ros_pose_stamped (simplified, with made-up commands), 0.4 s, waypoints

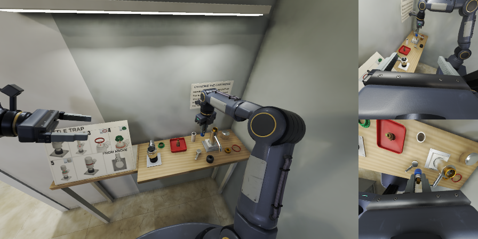R 543 -246 197, 1 1 -100, 38 -92 0, 15. L 398 236 425, 24 -87 -43, -94 -32 12, 110. Base. Camera 57 -15 684, 77 -14 -62, -17 -98 0
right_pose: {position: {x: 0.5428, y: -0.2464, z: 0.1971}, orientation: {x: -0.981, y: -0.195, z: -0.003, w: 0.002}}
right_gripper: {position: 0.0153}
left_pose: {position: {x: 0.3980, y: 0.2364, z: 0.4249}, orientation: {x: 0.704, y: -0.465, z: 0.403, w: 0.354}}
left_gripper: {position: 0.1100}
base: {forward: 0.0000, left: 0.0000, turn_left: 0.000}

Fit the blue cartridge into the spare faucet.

right_pose: {position: {x: 0.5690, y: -0.3267, z: 0.2182}, orientation: {x: -0.977, y: -0.214, z: 0.000, w: 0.001}}
right_gripper: {position: 0.0003}
left_pose: {position: {x: 0.3982, y: 0.2363, z: 0.4248}, orientation: {x: 0.704, y: -0.465, z: 0.403, w: 0.353}}
base: {forward: -0.0001, left: 0.0001, turn_left: 0.000}
